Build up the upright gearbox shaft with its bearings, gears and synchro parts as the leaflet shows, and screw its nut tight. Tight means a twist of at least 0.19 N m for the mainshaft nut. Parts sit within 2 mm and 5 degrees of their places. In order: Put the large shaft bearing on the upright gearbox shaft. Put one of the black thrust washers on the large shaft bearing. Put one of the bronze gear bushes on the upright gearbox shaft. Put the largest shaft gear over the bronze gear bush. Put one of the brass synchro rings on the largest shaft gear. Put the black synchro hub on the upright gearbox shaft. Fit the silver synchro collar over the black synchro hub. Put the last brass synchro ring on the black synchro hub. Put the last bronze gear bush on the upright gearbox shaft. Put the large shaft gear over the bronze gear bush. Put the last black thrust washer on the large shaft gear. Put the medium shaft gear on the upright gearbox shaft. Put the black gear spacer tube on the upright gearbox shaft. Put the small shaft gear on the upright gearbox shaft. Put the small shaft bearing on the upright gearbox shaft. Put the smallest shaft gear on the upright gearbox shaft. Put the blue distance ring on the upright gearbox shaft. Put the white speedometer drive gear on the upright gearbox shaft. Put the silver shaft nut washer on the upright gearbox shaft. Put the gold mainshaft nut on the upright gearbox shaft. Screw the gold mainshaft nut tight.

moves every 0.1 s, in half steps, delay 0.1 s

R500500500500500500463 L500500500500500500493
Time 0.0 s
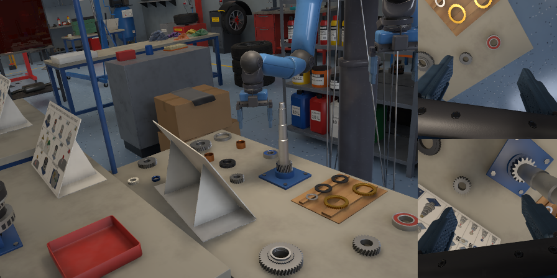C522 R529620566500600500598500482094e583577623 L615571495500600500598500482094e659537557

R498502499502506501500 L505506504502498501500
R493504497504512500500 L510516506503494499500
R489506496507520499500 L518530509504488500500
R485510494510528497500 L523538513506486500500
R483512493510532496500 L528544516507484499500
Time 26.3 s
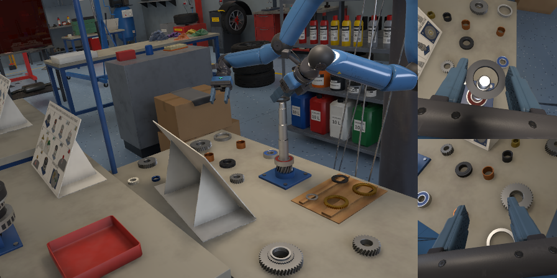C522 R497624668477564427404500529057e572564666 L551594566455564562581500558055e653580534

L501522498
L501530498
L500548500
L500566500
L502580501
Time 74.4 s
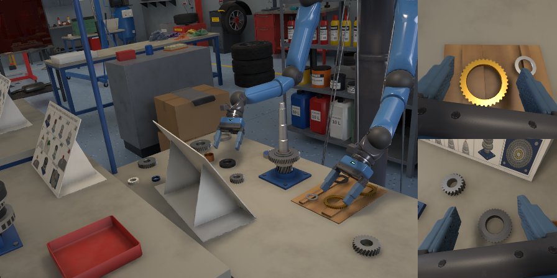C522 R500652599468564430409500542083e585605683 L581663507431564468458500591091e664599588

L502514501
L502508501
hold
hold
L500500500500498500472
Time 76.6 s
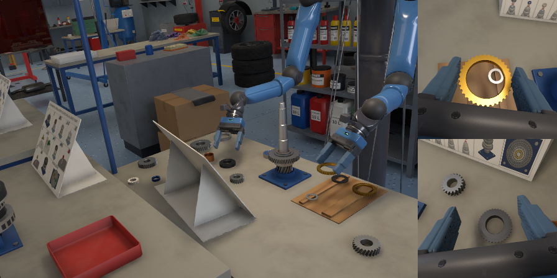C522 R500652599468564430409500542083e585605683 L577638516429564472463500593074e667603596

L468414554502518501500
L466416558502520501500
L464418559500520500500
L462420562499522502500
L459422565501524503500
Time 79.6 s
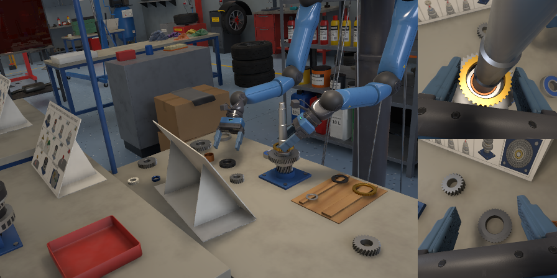C522 R500652599468564430409500542083e585605683 L550640564424565506508500600074e660604606

hold
L500498500
L500500500
L500502500
L500506500
L500508500
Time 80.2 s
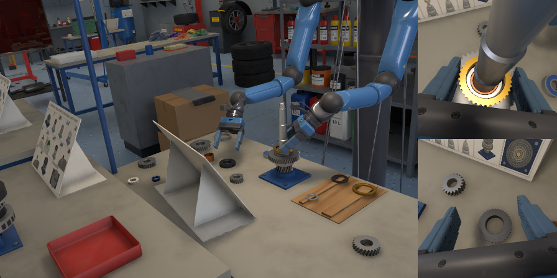C522 R500652599468564430409500542083e585605683 L550641564424565506508500600074e660604606

L500508500
L500510500
L502508501
L502504501
hold
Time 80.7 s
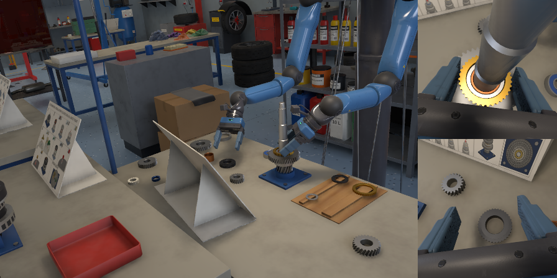C522 R500652599468564430409500542083e585605683 L550644564424565506508500600074e660604606

hold
L500502500500500500516
hold
hold
hold
L500500500
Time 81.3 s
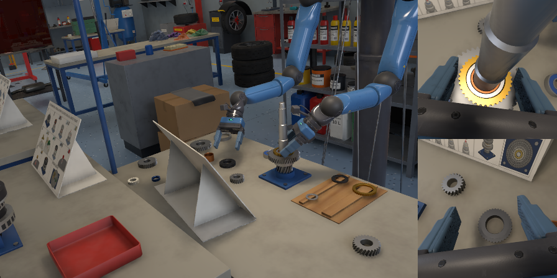C522 R500652599468564430409500542083e585605683 L550644564424565506508500600088e660604606

hold
hold
hold
R504504501 L513490499
R506508502 L527482498
R503510503 L542476497
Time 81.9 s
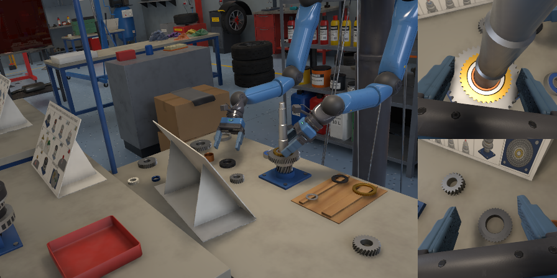C522 R500653599468564430409500542083e585605684 L552643564424565506508500600090e661605606

R501510503 L555470498
R502512501 L564474497
R502514501 L566482496
R502516501 L571490494
R500514500 L573498495
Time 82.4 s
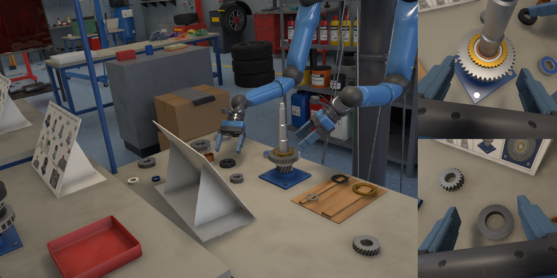C522 R501657600468564430409500541083e586605684 L568637563424564506508500600090e672608611

R500512500 L560500496
R500510500 L542500497
L522500500
L506500500
hold
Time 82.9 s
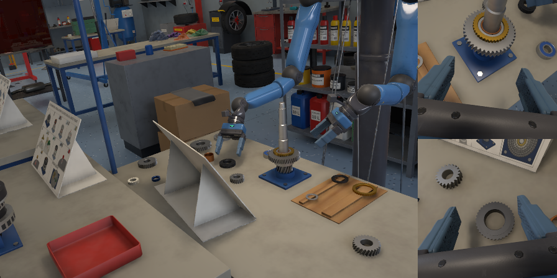C522 R501659600468564430409500542083e585605683 L580636562424564506508500600090e680610615

hold
R492514499
R486528497
R491532496
R498532499
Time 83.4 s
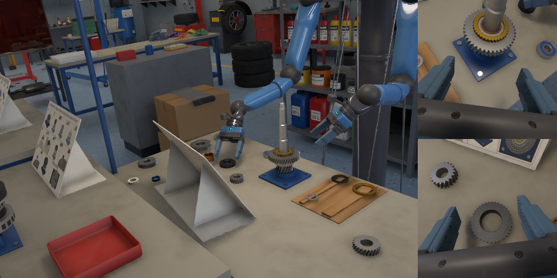C522 R499662599468564430409500541083e583604682 L580637562424564506508500600090e680610615

R499526502
R501520503
R502510501
hold
hold
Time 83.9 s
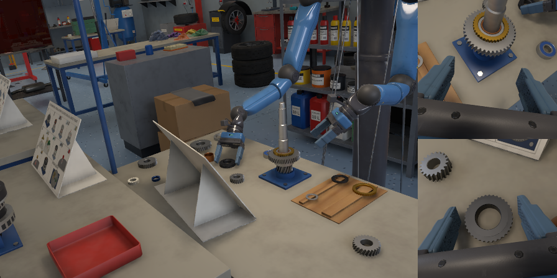C522 R499669599468564430409500542083e580603681 L580637562424565506508500600090e680610615

R500500500501500498472
hold
hold
hold
R500498500
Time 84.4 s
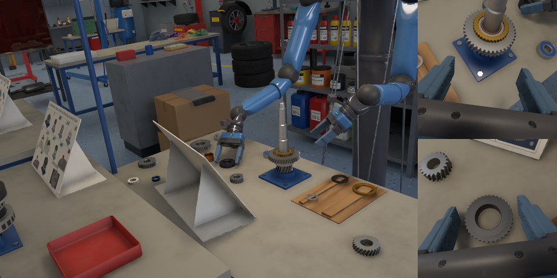C522 R499669599468565430409500542080e580603680 L580637562424565506508500600090e679610615

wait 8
R500496500
hold
hold
R500482500 L508504490500498500500
R500464500 L516508481
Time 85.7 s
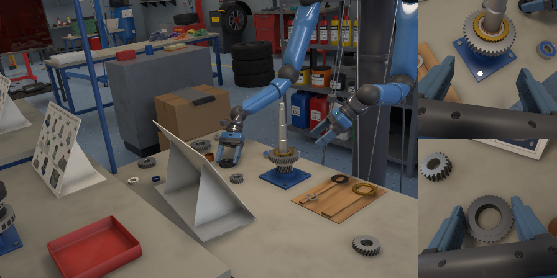C522 R499669599469565431409500542067e580603680 L580637562424565506508500600090e679610615

R503450499 L523510470500496500500
R509440495 L527512464500494500500
R519424486499498502500 L531514459500494500500
R529412477499494502500 L536518454500494500500
R537410472500492500500 L537518450500494500500
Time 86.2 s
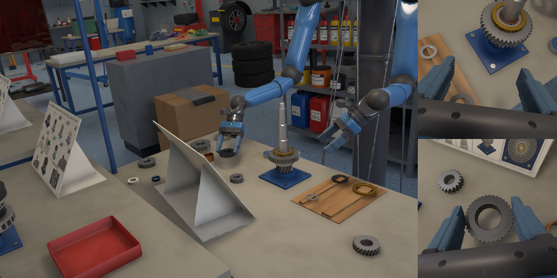C522 R500654597469565430409500541067e585605682 L586640553424565503504500600090e680610614

R540408469500490500500 L537520450500494500500
R546408466498488499500 L537520450500494500500
R548408465498484499500 L537518450500494500500
R553410465500480500500 L536516452500492500500
R555412464500478500500 L536518452500492500500
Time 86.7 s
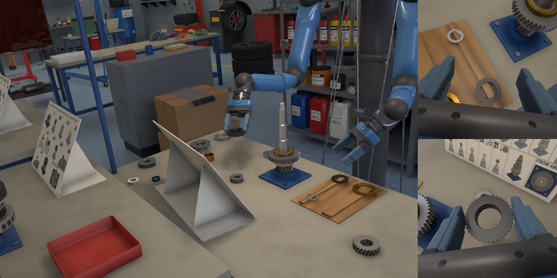C522 R512629589476565428405500532067e587605681 L596645539423564499499499600090e680609609

R559414461498476499500 L536518452498494499500
R559416461498476499500 L535518456498494499500
R561418460500474500500 L530516462500494500500
R566420458500474500500 L523510468500496500500
R569426456498476499500 L518508477500496500500
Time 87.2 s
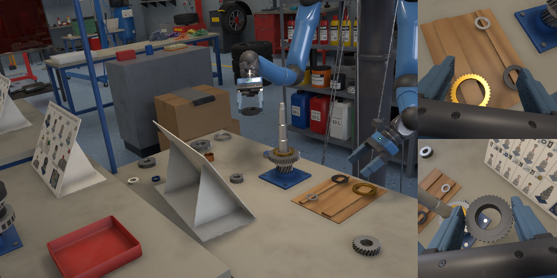C522 R528606578492565424401500510067e584602673 L605651526423564495493500600090e680608603

R572434453498478499500 L513506484
R575454452500482500500 L507502492
R572474453500486500500
R559490461
R539500472 L500498500
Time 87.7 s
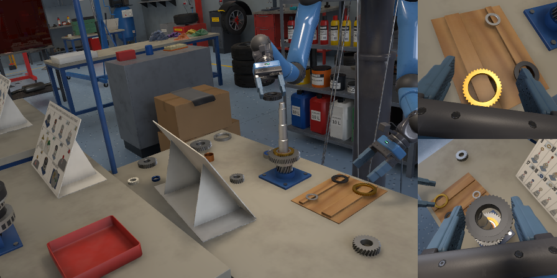C522 R547592565506565424400500492067e584598663 L608652522423564493491499600090e680607601

R520502488
hold
hold
hold
hold
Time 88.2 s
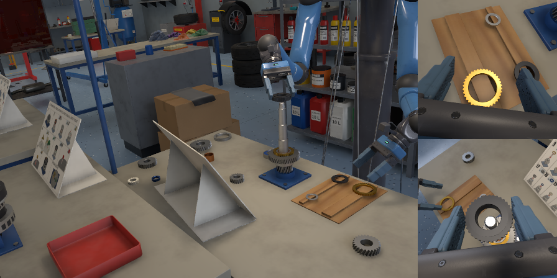C522 R552592561507565424400500491067e586598662 L608652522424564493491499600090e680607601

hold
R502504501
R501512503
R501522503
R499530502
R502548501
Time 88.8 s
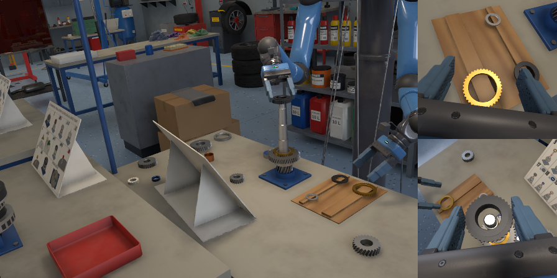C522 R553595561507565424400500491067e587599663 L608652522423564493491499600090e680607601

R502564501
R501578503
R499584502
R499580502
R501568503
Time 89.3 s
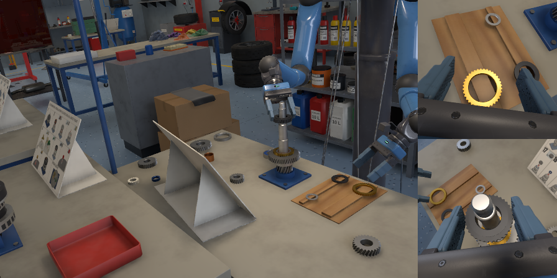C522 R553615561507565424400500491067e591602669 L608652522423564493491499600090e680607601

R501548503
R501532503
R499514502
hold
hold
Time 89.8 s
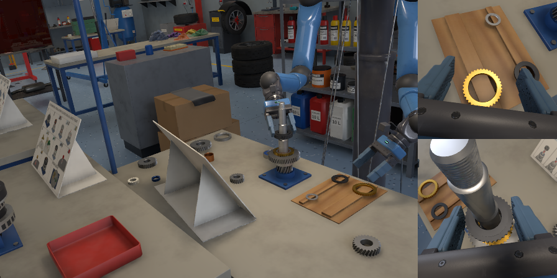C522 R553627562507565424400500491067e592604672 L608652522423564493491499600090e680607601

R502504501
R502512501
R502518501
R500524500
R499534502
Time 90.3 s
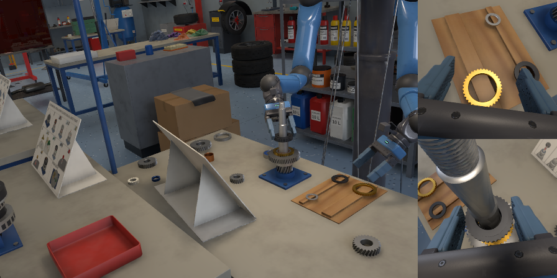C522 R553631561507565424400500491067e593604672 L608652522423564493491499600090e680607601

R501542503
R501538503
R502530501
R499516502
R501504503
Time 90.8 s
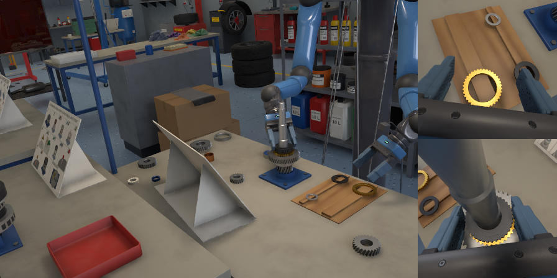C522 R553641561507565424400500491067e593604673 L608652522424564493491499600090e680607601

hold
hold
R500498500500498500516
hold
hold
hold
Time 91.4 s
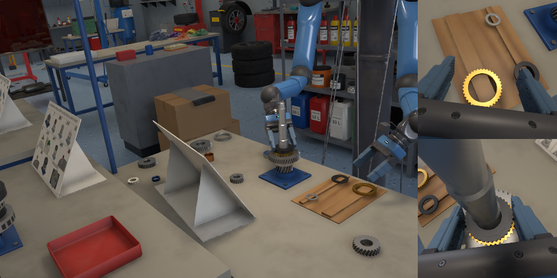C522 R553641562507565424400500490067e593604672 L608652522423564493491499600090e680607601

hold
hold
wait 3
R502500501
R502502501
hold
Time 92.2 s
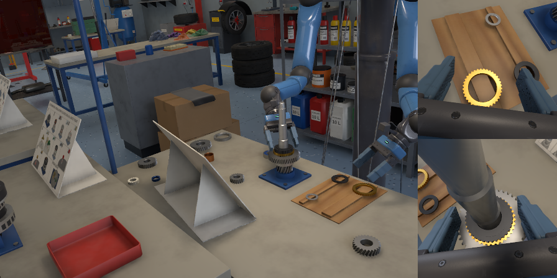C522 R553641562508565424400500490083e593604672 L608652522423564493491499600090e680607601

hold
hold
R499490514
R496480531
R495474545
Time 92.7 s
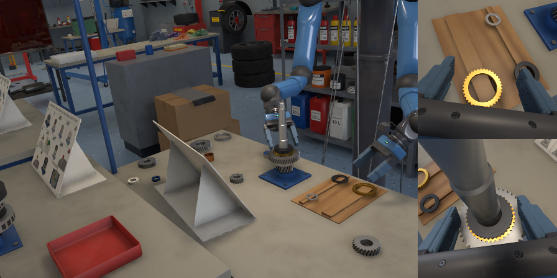C522 R553641563507565424400500490083e593605673 L608652522423564493491499600090e680607601

R490472556500502500511
R482478572
R472486588500502500500
R462496595500504500500
R459502598500506500500
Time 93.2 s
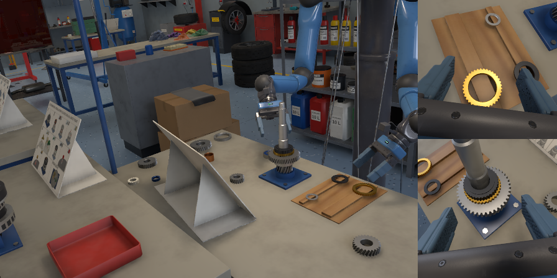C522 R548634584506565424400500492094e598608685 L608652522423564493491499600090e680607601

R457504597500506500500
R453506597500508500500
R451508597500508500500
R449508596500510500500
R447508595500512500500
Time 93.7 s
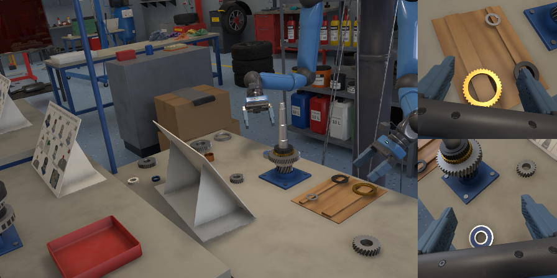C522 R536636611500564423400500499094e603610695 L608652522423564493491499600090e680607601

R445510594500512500500
R443514594502512501500
R443516594502512501500
R444520592500512500500
R446526593501510498500
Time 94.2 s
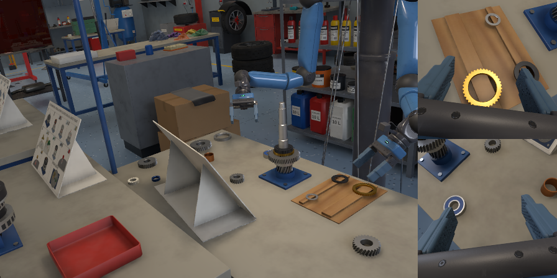C522 R521639637492564424401500511094e604611699 L608652522423564493491499600090e680607601

R447532591503510499500
R447534591502512501500
R447538589502510501500
R450542588502510501500
R455548581500510500500
